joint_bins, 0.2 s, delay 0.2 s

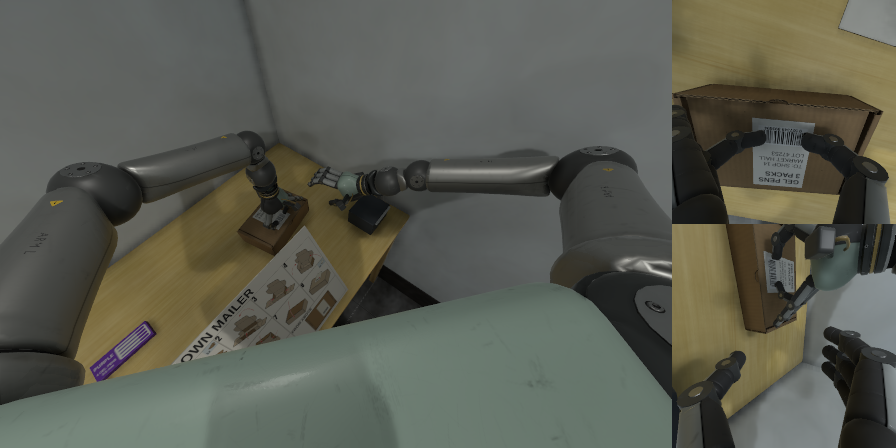R joints 71 52 -102 104 -9 -5 73, 605 -78 964, 47 69 -55, 33 44 83, 90, tips 0 -55 145, 23 53 147, 0 53 147, -23 53 147. L joints 79 15 -102 68 -71 -4 104, 592 86 869, 2 -2 -100, -78 62 -3, 36, tips 0 27 129, 23 -102 129, 0 -26 131, -23 -99 132. Torso joints 825. Base. Head -12 58. Camera 124 -16 1537, 52 -11 -85, -21 -98 0

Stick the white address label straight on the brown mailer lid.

128 128 128 127 128 128 128 183 128 128 128 128 128 128 128 128 128 128 128 128 127 127 128 129 128 126 130 73 128 128 128 128 128 128 128 128 128 128 128 128 128 128 128 128 128 128
